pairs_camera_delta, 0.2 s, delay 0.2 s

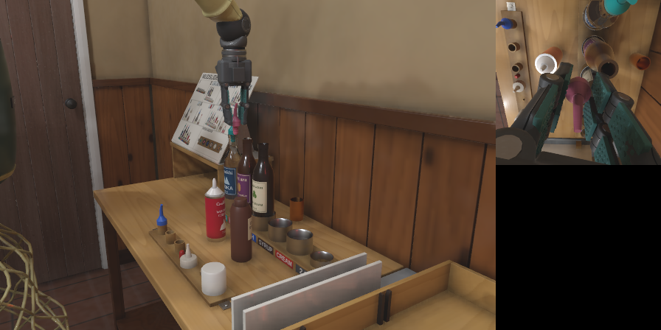R -33 -127 1073, 1 97 26, 96 -8 25, 25. Camera 481, -1 -96 -26

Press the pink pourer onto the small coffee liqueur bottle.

position x=+30 y=-4 z=+29 rotation rx=+0.2 ry=+0.0 rz=-0.4 grip=-25
